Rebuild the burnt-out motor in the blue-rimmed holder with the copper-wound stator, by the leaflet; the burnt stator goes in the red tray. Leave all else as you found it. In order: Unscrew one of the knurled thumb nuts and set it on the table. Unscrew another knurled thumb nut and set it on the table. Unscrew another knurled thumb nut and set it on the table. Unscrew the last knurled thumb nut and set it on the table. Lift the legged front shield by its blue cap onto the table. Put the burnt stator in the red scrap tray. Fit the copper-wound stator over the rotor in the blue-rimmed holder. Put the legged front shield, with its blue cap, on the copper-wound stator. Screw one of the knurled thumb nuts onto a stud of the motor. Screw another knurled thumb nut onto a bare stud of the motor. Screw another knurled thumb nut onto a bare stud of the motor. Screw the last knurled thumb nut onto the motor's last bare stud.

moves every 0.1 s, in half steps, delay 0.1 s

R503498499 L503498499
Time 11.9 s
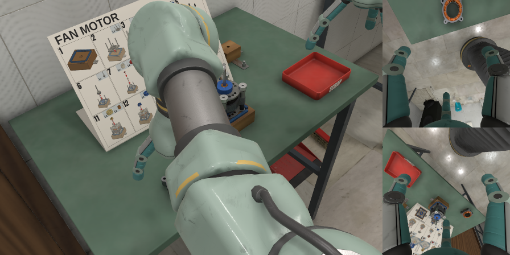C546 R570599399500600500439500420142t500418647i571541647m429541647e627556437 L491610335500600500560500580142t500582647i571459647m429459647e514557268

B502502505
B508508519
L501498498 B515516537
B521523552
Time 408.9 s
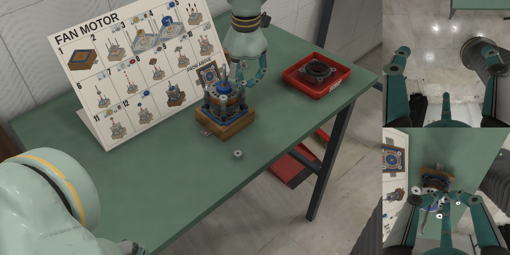C546 R521635419500600500540500408014t500485646i512507646m486508646e588567439 L467610286500600500536500593142t500582647i571459647m429459647e508558228

R503508499
R503506499
R503504499
Rt500507497i491496496m510495495
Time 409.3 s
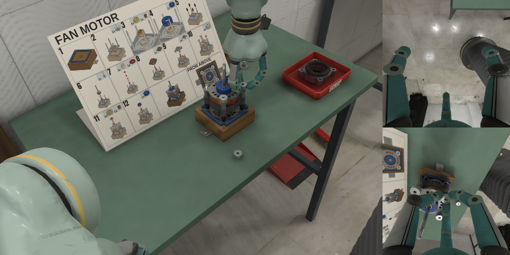C546 R521636419500600500540500408014t500485646i512507646m486508646e588568439 L467610285500600500536500593142t500582647i571459647m429459647e508558228

R503498499t500509496i489495495m512494494
Ri488494494
hold
Rm512493493
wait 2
R503498499500536500500
R503498499500572500500t500508496i490495495m511494494
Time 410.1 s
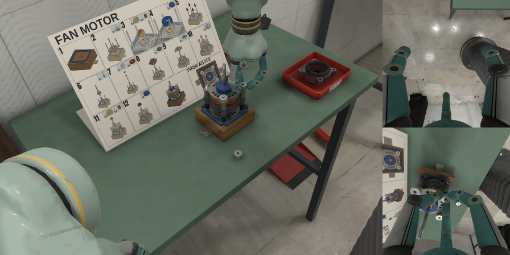C546 R521636419500600500536500407014t500485646i512507646m486508646e588568439 L467610286500600500536500593142t500582647i571459647m429459647e508558228

R503498499500602500500t500507497i491496496m510495495
R503498499500608500500t500505498i494497498m507496497
R501498498500582500500t500501499i498499499m502498499
R498498499500540500500t500499500i500500499m499500500
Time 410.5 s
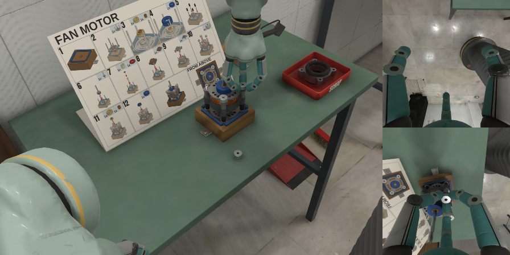C546 R521636419500600500484500401015t500485646i513507647m486509646e588570440 L467610286500600500536500593142t500582647i571459647m429459647e508558228

R498498499502472501500t500498500i501501500m498500500
R498498499502410501500
R501498498501368503500
R501496498500348500500m501500500
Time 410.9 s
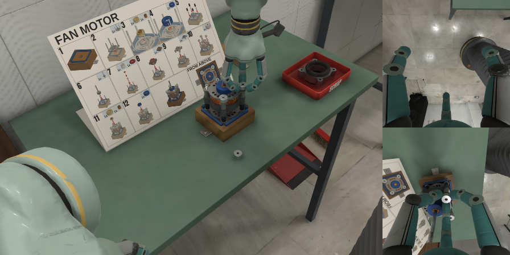C546 R520636419500600500505500400019t500483646i514509647m485509646e588570439 L467610286500600500536500593142t500582647i571459647m429459647e508558228

R503496499500342500500i500499499
R503496499500348500500t500504500i499499499m502499500
R503496499500390500500m503498500
R501498498500444500500t500499500i500499500m503498501
